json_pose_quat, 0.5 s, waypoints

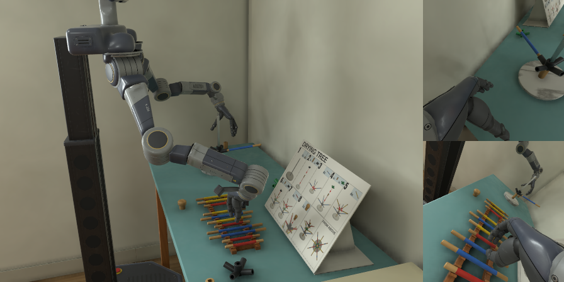R 411 -385 69, -1 12 -99, -10 99 12, 17, tips 15 31 124, 24 63 125, 6 63 125, -10 40 66, -22 39 59. L 525 394 127, -31 -19 -93, -86 48 19, 96, tips 15 12 123, 21 -106 124, 4 -106 125, -13 -107 122, -28 -104 102. Base. Camera 158 -1484 718, 15 94 -32, 99 -17 -3
{"right": {"position": [0.411, -0.385, 0.069], "rotation": [0.002, 0.048, -0.997, -0.060], "gripper": 0.017, "thumb": [0.015, 0.031, 0.124], "index": [0.024, 0.063, 0.125], "middle": [0.006, 0.063, 0.125], "ring": [-0.010, 0.040, 0.066], "little": [-0.022, 0.039, 0.059]}, "left": {"position": [0.525, 0.394, 0.127], "rotation": [0.188, 0.510, -0.839, 0.000], "gripper": 0.096, "thumb": [0.015, 0.012, 0.123], "index": [0.021, -0.106, 0.124], "middle": [0.004, -0.106, 0.125], "ring": [-0.013, -0.107, 0.122], "little": [-0.028, -0.104, 0.102]}, "base": [0.000, 0.000, 0.000]}

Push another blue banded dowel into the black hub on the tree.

{"right": {"position": [0.412, -0.384, 0.032], "rotation": [0.002, 0.044, -0.997, -0.060], "index": [0.024, 0.062, 0.125], "ring": [-0.010, 0.040, 0.065]}}
